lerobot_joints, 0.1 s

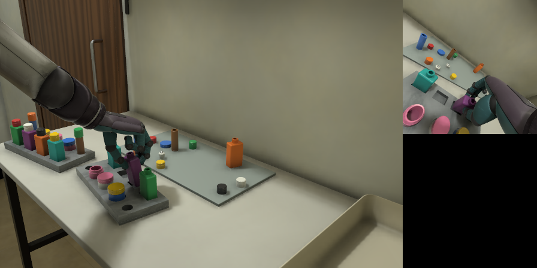R joints -12 5 -1 130 -82 21 98, 477 21 79, 14 -10 -98, 96 -24 16, 19, tips 14 29 124, 23 63 126, 6 63 125, -10 43 56, -22 42 51. Torso joints 632. Base. Camera 32 -572 430, 70 61 -37, 66 -75 1
{"j1.pos": -11.7, "j2.pos": 5.0, "j3.pos": -0.7, "j4.pos": 129.5, "j5.pos": -82.1, "j6.pos": 20.8, "j7.pos": 97.7, "grip.pos": 20, "thumb_x.pos": 14.2, "thumb_y.pos": 29.0, "thumb_z.pos": 123.8, "index_x.pos": 23.4, "index_y.pos": 62.5, "index_z.pos": 125.7, "middle_x.pos": 6.3, "middle_y.pos": 63.4, "middle_z.pos": 124.9, "ring_x.pos": -9.8, "ring_y.pos": 43.1, "ring_z.pos": 55.6, "little_x.pos": -21.7, "little_y.pos": 41.6, "little_z.pos": 51.2, "t1.pos": 631.8, "forward.pos": 0.0, "left.pos": 0.0, "turn_left.pos": 0.0}

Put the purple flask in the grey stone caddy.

{"j1.pos": -11.5, "j2.pos": 5.3, "j3.pos": -0.7, "j4.pos": 129.5, "j5.pos": -81.0, "j6.pos": 20.1, "j7.pos": 97.1, "grip.pos": 5, "thumb_x.pos": 15.3, "thumb_y.pos": 45.0, "thumb_z.pos": 118.9, "index_x.pos": 22.7, "index_y.pos": 53.4, "index_z.pos": 122.3, "middle_x.pos": 5.9, "middle_y.pos": 56.1, "middle_z.pos": 121.9, "ring_x.pos": -10.0, "ring_y.pos": 42.5, "ring_z.pos": 55.9, "little_x.pos": -21.1, "little_y.pos": 40.7, "little_z.pos": 51.9, "t1.pos": 631.9, "forward.pos": 0.0, "left.pos": 0.2, "turn_left.pos": 0.0}
